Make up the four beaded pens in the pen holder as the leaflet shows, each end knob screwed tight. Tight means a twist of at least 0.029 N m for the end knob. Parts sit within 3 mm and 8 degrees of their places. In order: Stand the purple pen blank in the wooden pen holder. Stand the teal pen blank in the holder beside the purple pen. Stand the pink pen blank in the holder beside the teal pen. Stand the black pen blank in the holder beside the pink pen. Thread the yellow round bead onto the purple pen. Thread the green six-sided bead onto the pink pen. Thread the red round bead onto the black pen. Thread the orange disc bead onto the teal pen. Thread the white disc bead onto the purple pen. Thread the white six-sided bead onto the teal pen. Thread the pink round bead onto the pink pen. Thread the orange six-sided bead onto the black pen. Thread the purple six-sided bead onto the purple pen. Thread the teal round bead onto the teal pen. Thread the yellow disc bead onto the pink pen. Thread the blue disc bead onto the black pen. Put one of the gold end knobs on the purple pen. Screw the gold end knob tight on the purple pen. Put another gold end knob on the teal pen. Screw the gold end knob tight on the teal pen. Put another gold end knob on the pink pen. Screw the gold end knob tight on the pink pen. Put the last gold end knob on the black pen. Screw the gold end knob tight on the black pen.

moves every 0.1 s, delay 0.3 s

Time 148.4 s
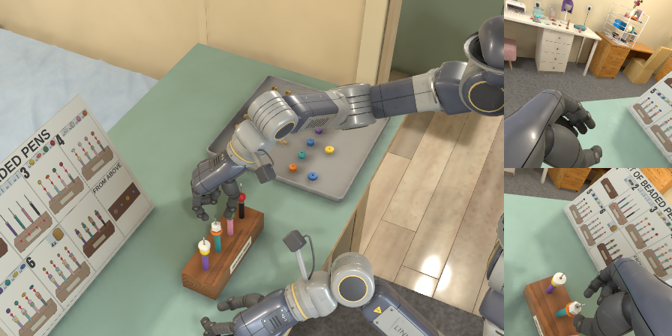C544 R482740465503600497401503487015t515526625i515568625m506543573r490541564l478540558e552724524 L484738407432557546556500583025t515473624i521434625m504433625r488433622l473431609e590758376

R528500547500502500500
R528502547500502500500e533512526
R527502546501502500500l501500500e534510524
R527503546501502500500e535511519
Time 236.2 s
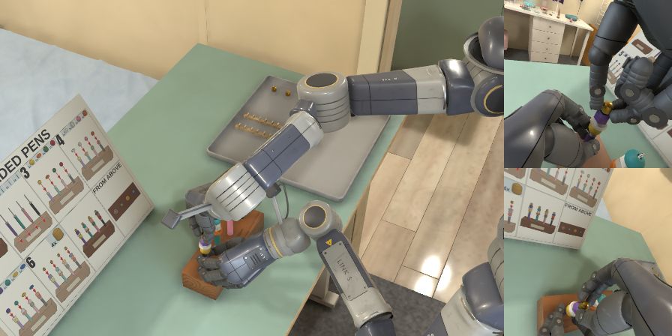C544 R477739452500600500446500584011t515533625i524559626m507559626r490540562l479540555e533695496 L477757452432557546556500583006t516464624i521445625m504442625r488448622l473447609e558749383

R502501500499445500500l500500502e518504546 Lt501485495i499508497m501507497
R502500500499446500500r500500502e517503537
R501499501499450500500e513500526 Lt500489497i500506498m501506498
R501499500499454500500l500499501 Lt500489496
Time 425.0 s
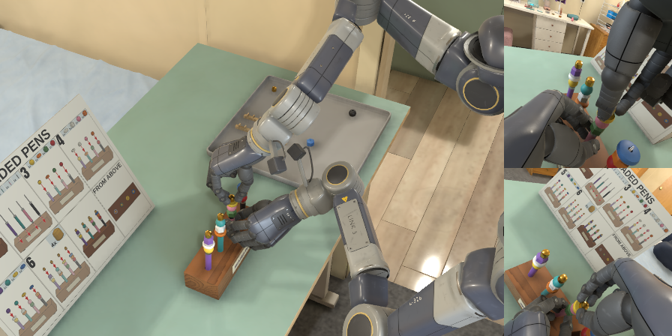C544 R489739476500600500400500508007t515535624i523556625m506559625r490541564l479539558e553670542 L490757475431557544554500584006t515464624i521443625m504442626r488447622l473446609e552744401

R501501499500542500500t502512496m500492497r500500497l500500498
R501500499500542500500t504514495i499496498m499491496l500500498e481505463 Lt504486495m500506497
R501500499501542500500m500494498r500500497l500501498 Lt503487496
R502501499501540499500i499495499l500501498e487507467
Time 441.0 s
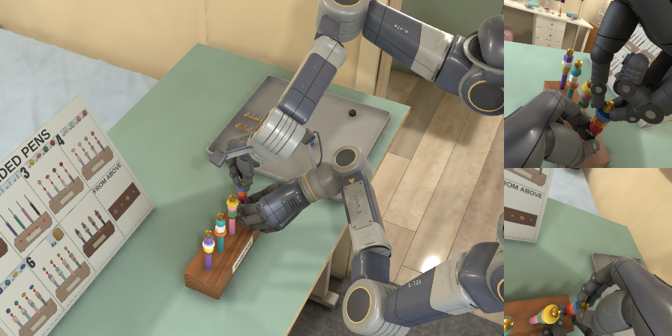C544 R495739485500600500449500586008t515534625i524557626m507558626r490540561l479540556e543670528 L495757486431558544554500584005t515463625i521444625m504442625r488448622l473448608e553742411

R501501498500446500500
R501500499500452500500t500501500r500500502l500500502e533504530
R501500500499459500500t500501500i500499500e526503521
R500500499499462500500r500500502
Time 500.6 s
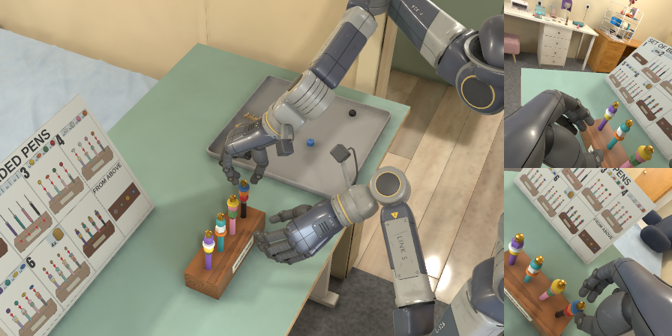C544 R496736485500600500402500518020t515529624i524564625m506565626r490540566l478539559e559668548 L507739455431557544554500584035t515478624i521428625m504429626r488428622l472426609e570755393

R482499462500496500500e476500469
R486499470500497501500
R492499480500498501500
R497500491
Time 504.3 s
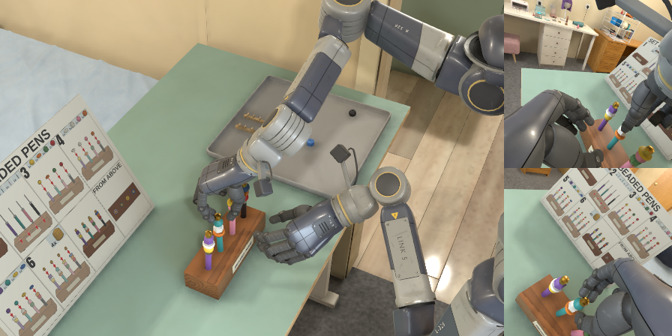C544 R485739464500600500401500511020t515529624i524564625m506565626r490540566l478539559e544672531 L507739455431557544554500584035t515478624i521428625m504429626r488428622l472426609e570755393

R502501500
hold
R501499499
R500495499
R498491499
R497488496500498500500e500492497
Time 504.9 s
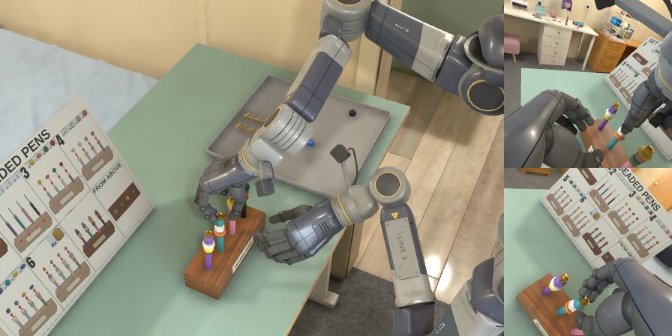C544 R485739464500600500401500511020t515529624i524564625m506565626r490540566l478539559e544672532 L507739455431557544554500584035t515478624i521428625m504429626r488428622l472426609e570755393

R496488490500494499500e499492495
R491491482500489500500e495498490
R488496476500486500500e492504487
R490499478500488500500e493505489
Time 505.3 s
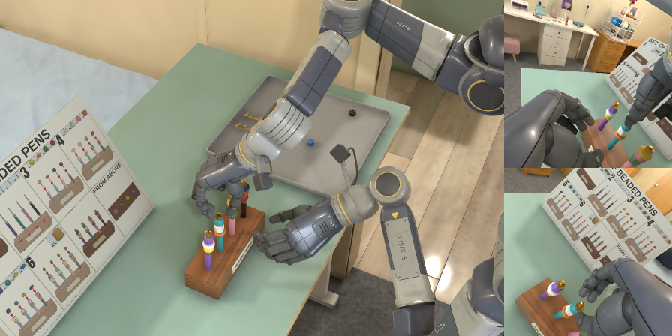C544 R484735463500600500400500509020t515529624i524564625m506565626r490540566l478539559e544670531 L507739455431557544554500584035t515478624i521428625m504429626r488428622l472426609e570755393

R493500484500491501500
R497500492
hold
hold
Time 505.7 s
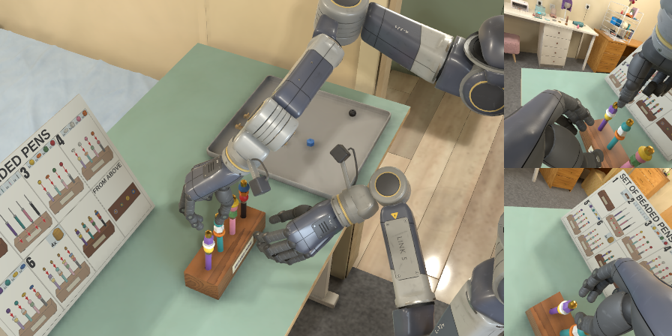C544 R479733454500600501400501491020t515529624i524564625m506565626r490540566l478539559e542671527 L506739455431557544554500584035t515478624i521428625m504429626r488428622l472426609e569755393

hold
R501500500
hold
hold
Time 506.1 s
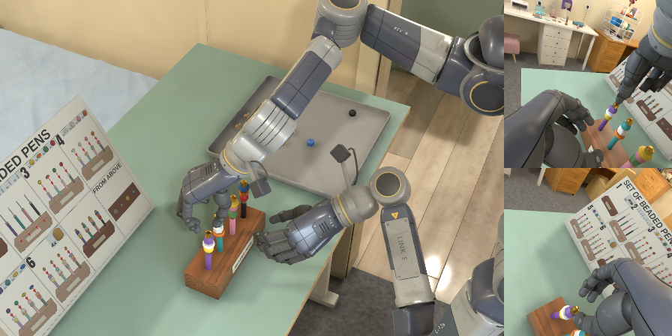C544 R479733453500600500401500489020t515529624i524564625m506565626r490540566l478539559e541671526 L507739455431557544554500584035t515478624i521428625m504429626r488428622l472426609e570755393

R501502500
R501506500500500499500
R500511501
R500513500
R501512500
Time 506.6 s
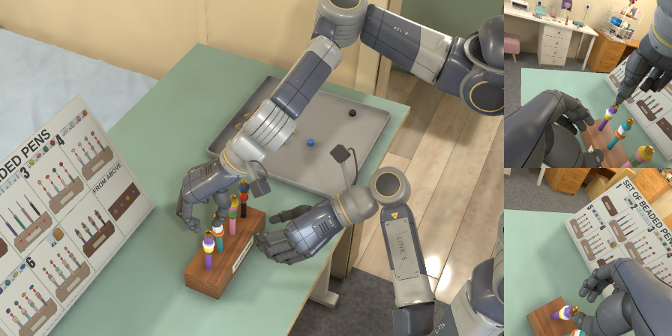C544 R478733453500600500401500489020t515529624i524564625m506565626r490540566l478539559e541671526 L507739455431557544554500584035t515478624i521428625m504429626r488428622l472426609e570755393

R501510499
R501507500
R498503499
R496501498
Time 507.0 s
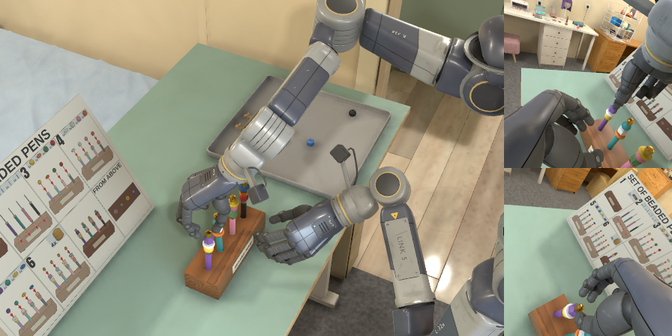C544 R478738453501600500401501489020t515529624i524564625m506565626r490540566l478539559e541674526 L507739455431557544554500584035t515478624i521428625m504429626r488428622l472426609e570755393

R495500497e498498495
R495500498e499498497
R497500499e499500498
hold
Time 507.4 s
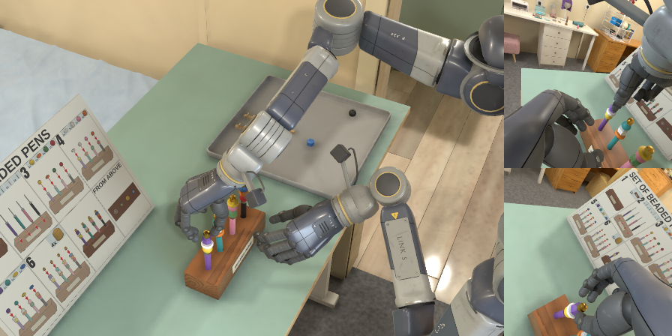C544 R477739453501600500401501489020t515529624i524564625m506565626r490540566l478539559e540676525 L507739455431557544554500584035t515478624i521428625m504429626r488428622l472426609e570755393

R504501500
R507501500
R508500501
R507500501
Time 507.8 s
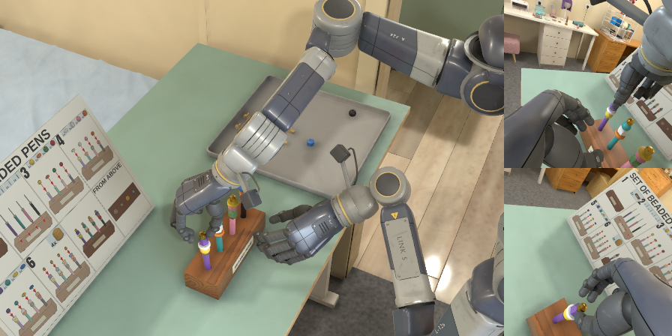C544 R475739452501600500401501489020t515529624i524564625m506565626r490540566l478539559e540675524 L507739455431557544554500584035t515478624i521428625m504429626r488428622l472426609e570755392

R506500500
R505501500
R504501500
R503501500
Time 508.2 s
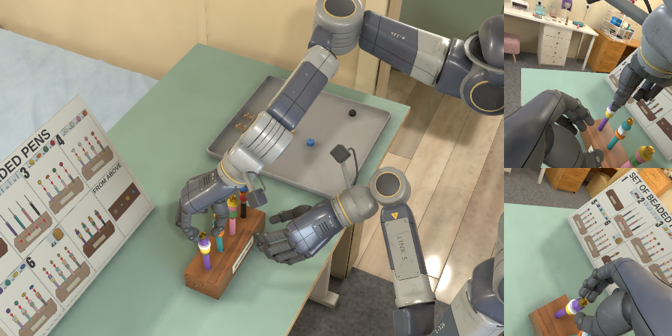C544 R478739453501600500401501489020t515529624i524564625m506565626r490540566l478539559e540675525 L507739455431557544554500584035t515478624i521428625m504429626r488428622l472426609e570755392

R503500500
hold
hold
hold
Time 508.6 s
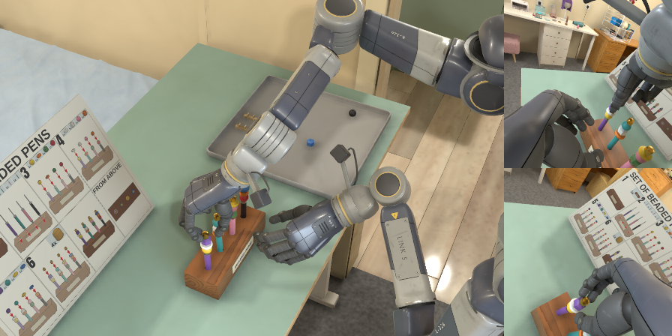C544 R479740453501600500401501489020t515529624i524564625m506565626r490540566l478539559e541675526 L507739455431557544554500584035t515478624i521428625m504429626r488428622l472426609e570755392

hold
R501500500
R500497500
R499492500
R501488503500499500500e503491503
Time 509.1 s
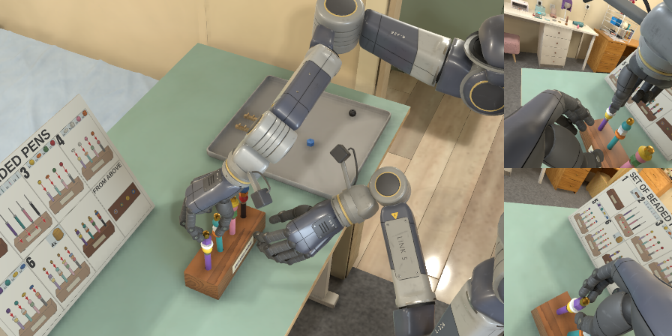C544 R480739453501600500401501489020t515529624i524564625m506565626r490540566l478539559e541675526 L507739455431557544554500584035t515478624i521428625m504429626r488428622l472426609e570755392

R505487509500497500500e507489510
R512491522500494500500e515492524
R517496533500492500500e523497536
R520499538499491500500e528500539
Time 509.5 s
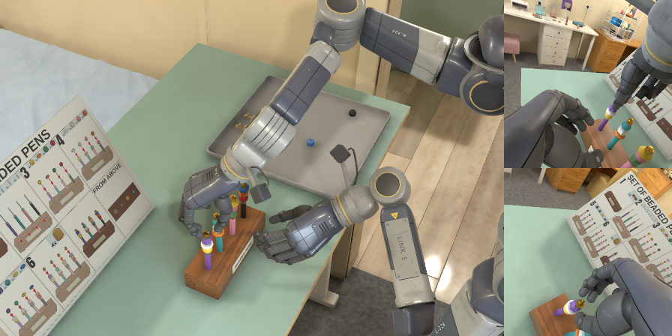C544 R479737453501600500401501488020t515529624i524564625m506565626r490540566l478539559e541673526 L507739455431557544554500584035t515478624i521428625m504429626r488428622l472426609e570755393

R519499537499491500500e530501537
R515500529500492500500e525500527
R510500518500495500500
R505500507
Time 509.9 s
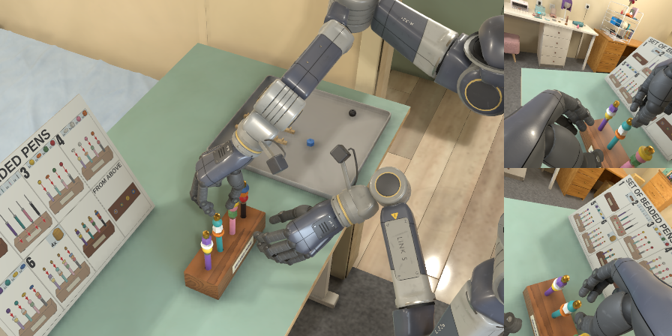C544 R485733466500600500403500477020t515529624i524564625m506565626r490540566l478539559e551671540 L507739455431557544554500584035t515478624i521428625m504429626r488428622l472426609e570755393

R502500501
hold
R501501499
hold
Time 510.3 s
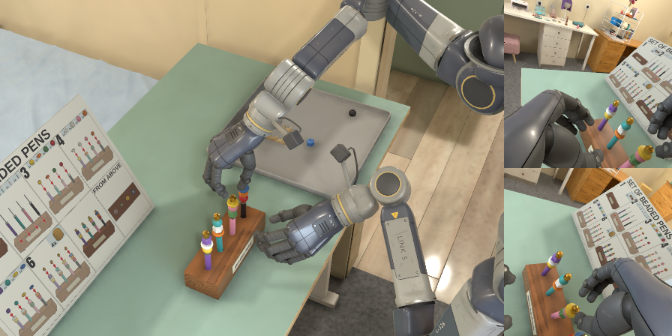C544 R490733475500600499405500470020t515529624i524564625m506565626r490540566l478539559e559671549 L507739455431557544554500584035t515478624i521428625m504429626r488428622l472426609e570755393

R501501499501499500500
R501503499
R500508499
R499512499
R500514499
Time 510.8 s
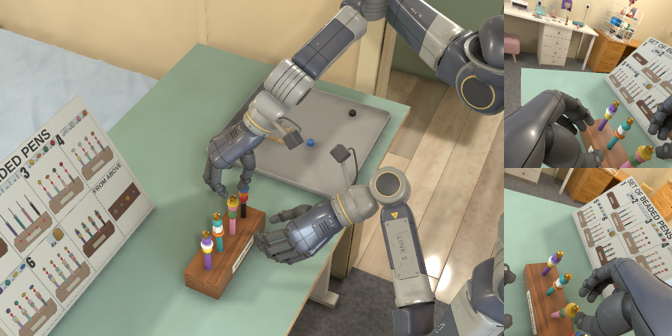C544 R490733475500600500405500469020t515529624i524564625m506565626r490540566l478539559e559671548 L507739455431557544554500584035t515478624i521428625m504429626r488428622l472426609e570755393

R501512500
R501508500
R500504499
R497502498
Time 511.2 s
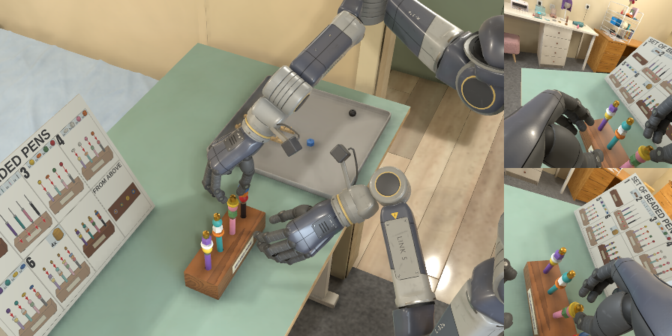C544 R489737475500600500405500469020t515529624i524564625m506565626r490540566l478539559e558674548 L507739455431557544554500584035t515478624i521428625m504429626r488428622l472426609e570755393

R496501497
R495501496
R497500497
R499500498
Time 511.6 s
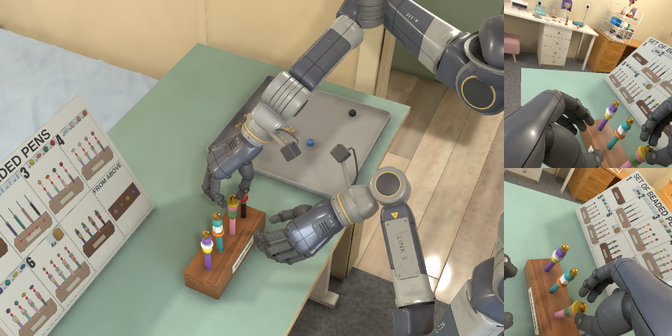C544 R489740475500600500405500469020t515529624i524564625m506565626r490540566l478539559e557675548 L507739455431557544554500584035t515478624i521428625m504429626r488428622l472426609e570755393

R502500500
R505501500
R507501501
R508500501e503495502
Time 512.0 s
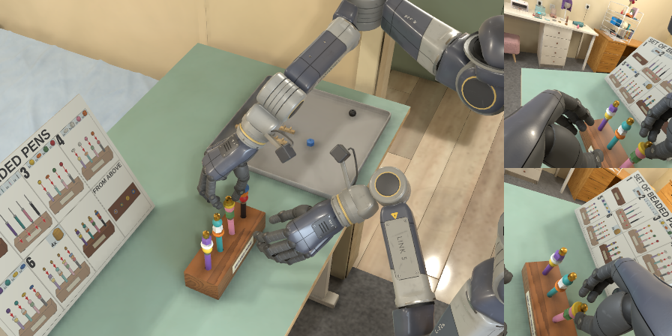C544 R487740474500600500405500469020t515529624i524564625m506565626r490540566l478539559e556676547 L507739455431557544554500584035t515478624i521428625m504429626r488428622l472426609e570755393

R507500501
R505501501
R504501500
R503500500
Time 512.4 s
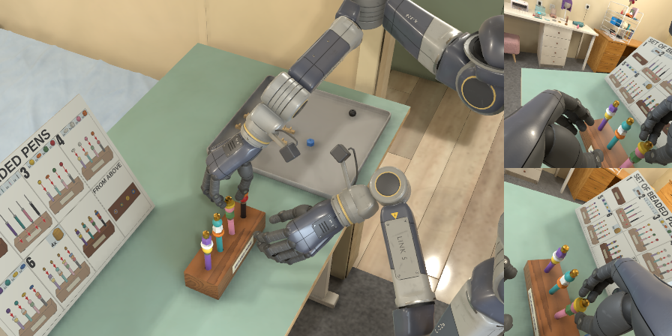C544 R489740475500600500405500469020t515529624i524564625m506565626r490540566l478539559e557675548 L507739455431557544554500584035t515478624i521428625m504429626r488428622l472426609e570755393

R503500500
hold
hold
hold
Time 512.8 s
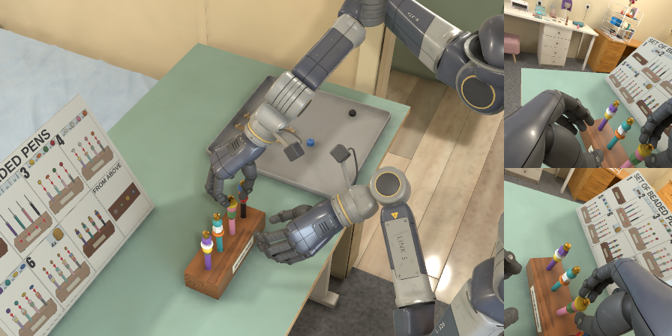C544 R491740475500600500405500469020t515529624i524564625m506565626r490540566l478539559e558675549 L507739455431557544554500584035t515478624i521428625m504429626r488428622l472426609e570755392

R502501499
hold
R501499499
R499495499
R497490497
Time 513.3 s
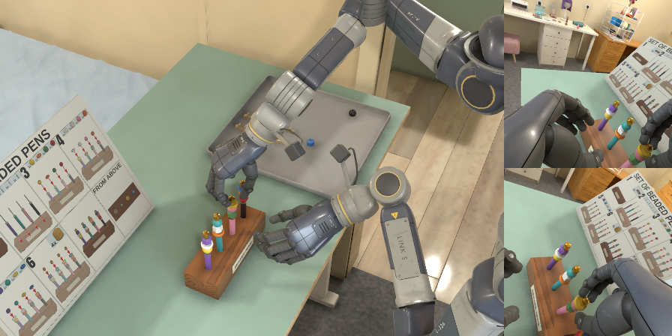C544 R491740476500600500405500469020t515529624i524564625m506565626r490540566l478539559e559675549 L507739455431557544554500584035t515478624i521428625m504429626r488428622l472426609e570755393

R497486494
R495487487
R490493477e483495482
R488497474e480497478
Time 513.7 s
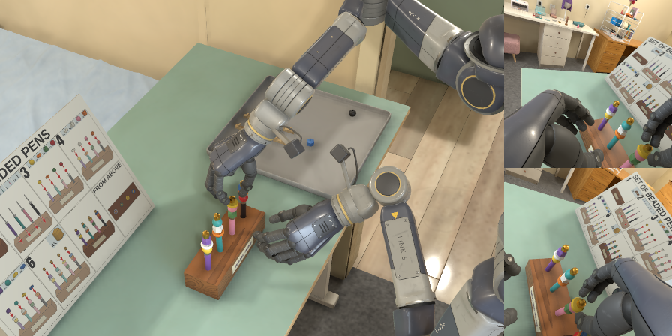C544 R490737475500600500405500469020t515529624i524564625m506565626r490540566l478539559e558674549 L507739455431557544554500584035t515478624i521428625m504429626r488428622l472426609e570755393

R490499478e484498481
R494500487
R499500495
hold
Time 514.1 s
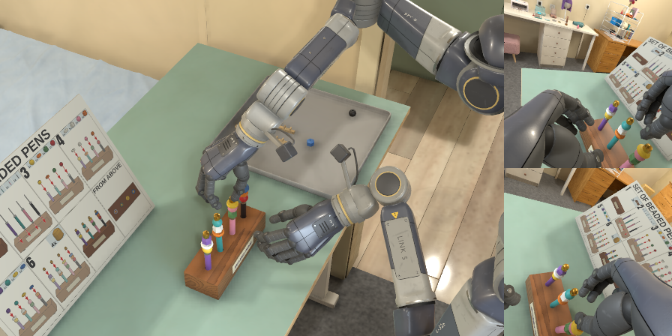C544 R486733467501600500405501469020t515529624i524564625m506565626r490540566l478539559e552672542 L507739455431557544554500584035t515478624i521428625m504429626r488428622l472426609e570755393

hold
hold
hold
hold
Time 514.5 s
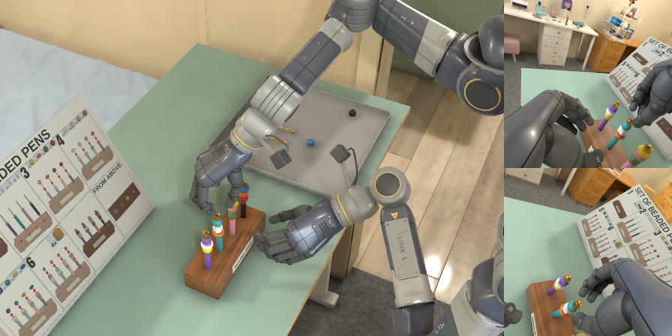C544 R484733464500600500405501469020t515529624i524564625m506565626r490540566l478539559e550672539 L507739455431557544554500584035t515478624i521428625m504429626r488428622l472426609e570755393

R501501499
hold
R501501500
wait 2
R500506499
R499511499
R500512499
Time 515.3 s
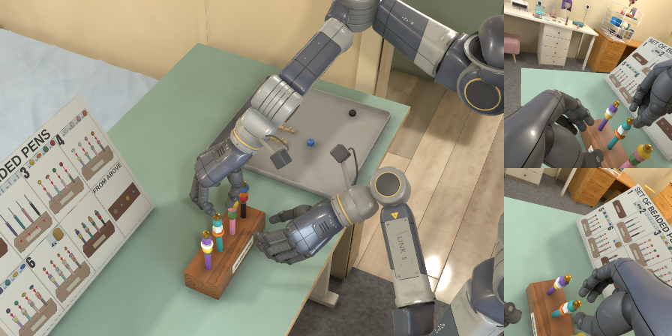C544 R484733464500600500405500469020t515529624i524564625m506565626r490540566l478539559e550672539 L507739455431557544554500584035t515478624i521428625m504429626r488428622l472426609e570755393

R501511499
R501509499
R501506499
R502503500
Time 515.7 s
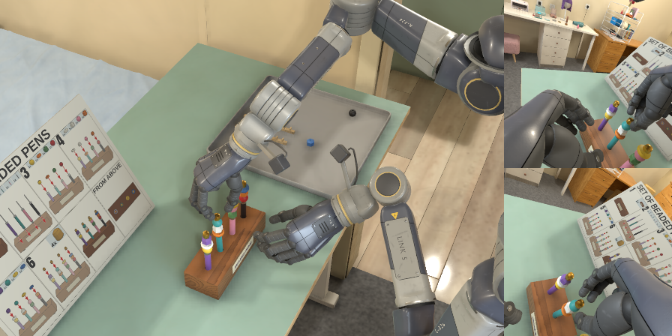C544 R484737464500600500405500469020t515529624i524564625m506565626r490540566l478539559e549674539 L507739455431557544554500584035t515478624i521428625m504429626r488428622l472426609e570755393

R504502500
R504501500
R504501500
hold
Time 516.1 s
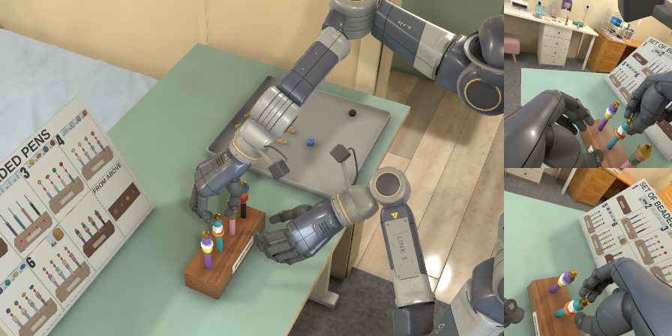C544 R484739464500600500405500469020t515529624i524564625m506565626r490540566l478539559e549676539 L507739455431557544554500584035t515478624i521428625m504429626r488428622l472426609e570755393

R502500500
hold
hold
hold
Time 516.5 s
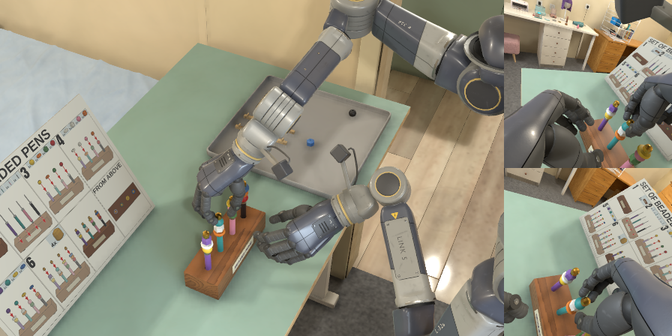C544 R485740464500600500405500469020t515529624i524564625m506565626r490540566l478539559e550676540 L507739455431557544554500584035t515478624i521428625m504429626r488428622l472426609e570755393

R501500500
R500497499
R499493499
R500489501500501500500e502491501
R503486506e506488505
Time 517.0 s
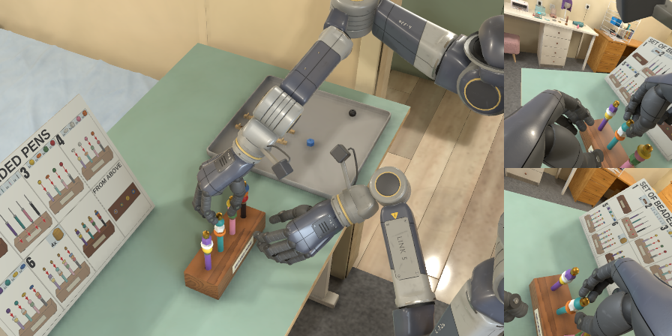C544 R485739465500600500405500469020t515529624i524564625m506565626r490540566l478539559e550676540 L507739455431557544554500584035t515478624i521428625m504429626r488428622l472426609e570755393

R509489515500503500500
R513495523500505500500
R513499523500505500500
R509499517500503500500
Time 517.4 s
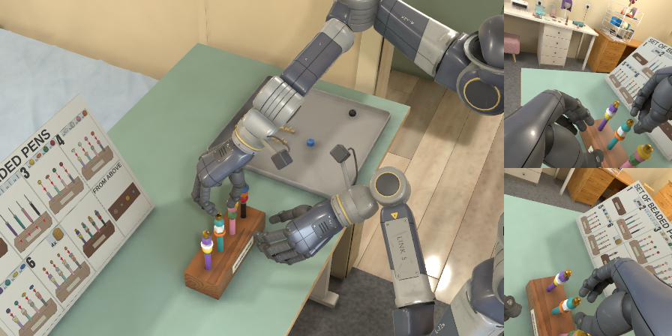C544 R485734467500600500404500470020t515529624i524564625m506565626r490540566l478539559e551672541 L507739455431557544554500584035t515478624i521428625m504429626r488428622l472426609e570755393

R505500508500502500500
hold
hold
hold
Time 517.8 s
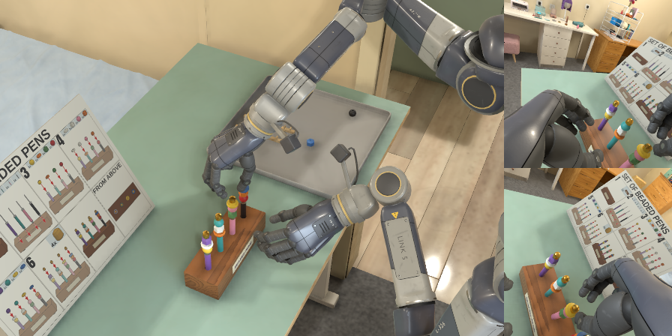C544 R490733475500600500403500476020t515529624i524564625m506565626r490540566l478539559e557671547 L507739455431557544554500584035t515478624i521428625m504429626r488428622l472426609e570755393

R499505497e497498497
R498510496
R499512497
R500513498
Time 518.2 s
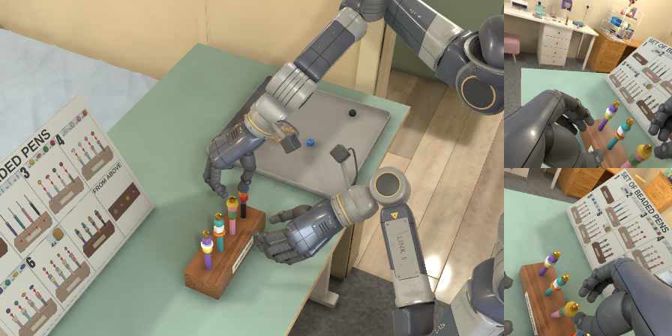C544 R490733475500600500403500477020t515529624i524564625m506565626r490540566l478539559e558671548 L507739455431557544554500584035t515478624i521428625m504429626r488428622l472426609e570755393

R500510499
R501506500
R499503500
R497502499
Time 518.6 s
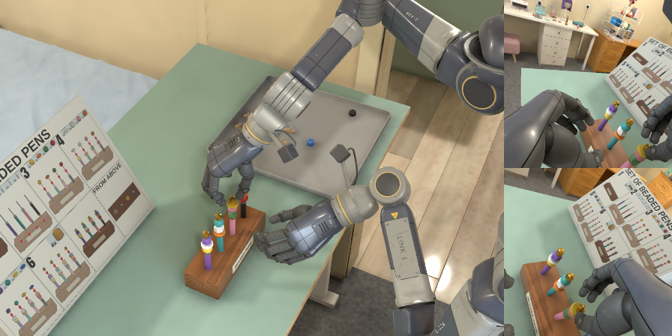C544 R489738474500600500403500477020t515529624i524564625m506565626r490540566l478539559e556673547 L507739455431557544554500584035t515478624i521428625m504429626r488428622l472426609e570755393

R496501498
R497500498
R499500499
hold
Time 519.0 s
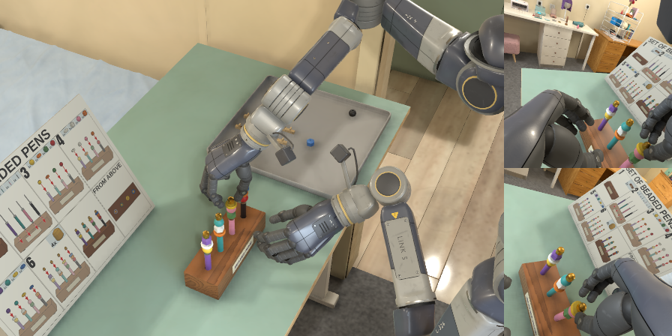C544 R488740475500600500403500477020t515529624i524564625m506565626r490540566l478539559e556674546 L507739455431557544554500584035t515478624i521428625m504429626r488428622l472426609e570755393

R503500500
R506500500
R508501500
R508501500
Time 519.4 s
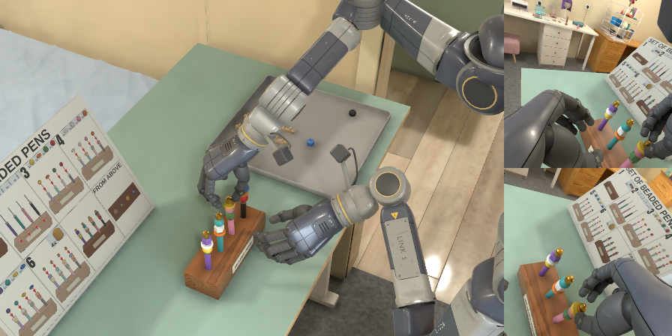C544 R487739474500600500403500477020t515529624i524564625m506565626r490540566l478539559e555675546 L507739455431557544554500584035t515478624i521428625m504429626r488428622l472426609e570755393

R506501501
R504500501
R503500500
R503501499
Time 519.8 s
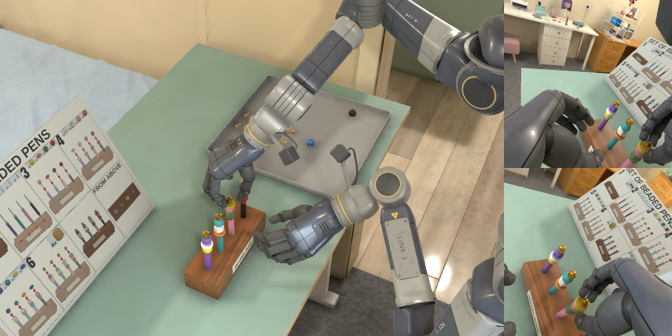C544 R490739475500600500403500477020t515529624i524564625m506565626r490540566l478539559e556674547 L507739455431557544554500584035t515478624i521428625m504429626r488428622l472426609e570755393

R503501499
hold
R502500500
Re500495499
